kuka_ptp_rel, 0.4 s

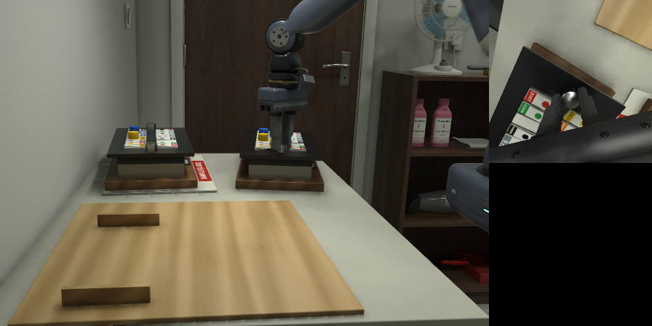R joints 29 42 86 0 53 -159, 470 -226 99, 0 1 -100, 77 64 0, 25. Torso joints 504. Base. Camera 664 823 308, -11 -97 -23, -99 10 2

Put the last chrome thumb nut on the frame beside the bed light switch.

PTP_REL {A1 -0.03, A2 -0.08, A3 0.17, A4 0.05, A5 -0.33, A6 50.99}
GRIP(13.7)
